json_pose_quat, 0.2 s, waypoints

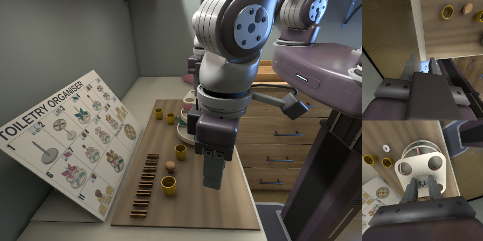R 391 -75 194, 0 0 -100, -96 29 0, 29. L 392 308 210, 0 0 -100, -30 -95 0, 36. Base. Camera 437 529 449, 5 -85 -52, -100 -4 -2
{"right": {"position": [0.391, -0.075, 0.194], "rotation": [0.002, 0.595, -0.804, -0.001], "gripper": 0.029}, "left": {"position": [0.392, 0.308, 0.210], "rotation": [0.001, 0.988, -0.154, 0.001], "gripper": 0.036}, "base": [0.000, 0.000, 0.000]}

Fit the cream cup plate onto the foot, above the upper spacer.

{"right": {"position": [0.391, -0.074, 0.191], "rotation": [0.000, 0.595, -0.804, -0.002], "gripper": 0.000}}
